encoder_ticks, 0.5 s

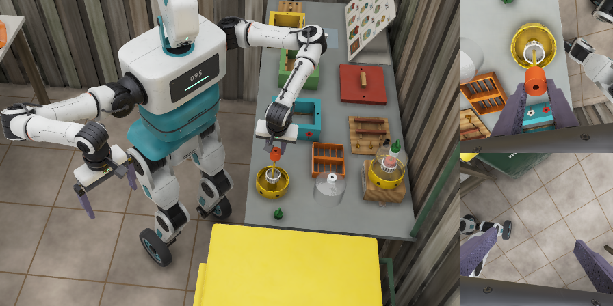R joints 10 110 16 104 -63 109 -160, 320 -452 390, 0 0 -100, 0 -100 0, 128. L joints 107 21 -106 95 109 -94 16, 409 119 209, -16 23 -96, -82 -57 0, 33. Torso joints 387. Base. Camera 1113 -739 1549, -46 42 -78, 68 73 -1
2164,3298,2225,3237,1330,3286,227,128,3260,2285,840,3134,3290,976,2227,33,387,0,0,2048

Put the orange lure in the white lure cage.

2164,3298,2225,3236,1330,3286,227,128,3227,2280,825,3135,3259,1003,2233,27,387,0,0,2048
